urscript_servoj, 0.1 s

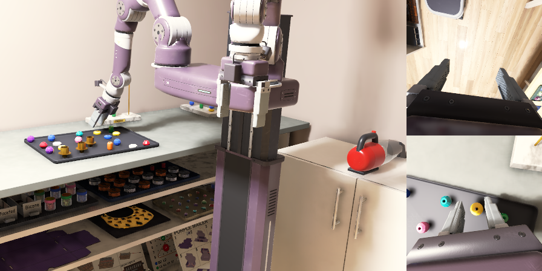R joints 92 36 65 73 154 26 5, 87 -612 56, 17 -50 -85, -95 -33 0, 42. L joints 34 11 14 119 0 37 -34, 324 364 309, 0 0 -100, 0 100 0, 94. Torso joints 870. Base. Camera 1077 1025 534, -67 -69 -26, -72 69 5
servoj([1.6075, 0.6225, 1.1294, 1.2668, 2.6878, 0.4490, 0.0960]) # right
rq_move(142) # right
servoj([0.5892, 0.1917, 0.2424, 2.0689, 0.0007, 0.6401, -0.5899]) # left
rq_move(0) # left
set_torso([0.870])
set_base([0.000, 0.000, 0.0000])

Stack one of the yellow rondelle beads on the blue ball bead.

servoj([1.6069, 0.6956, 1.1283, 1.2072, 2.6980, 0.4598, 0.0848]) # right
set_base([0.000, 0.000, -0.0002])
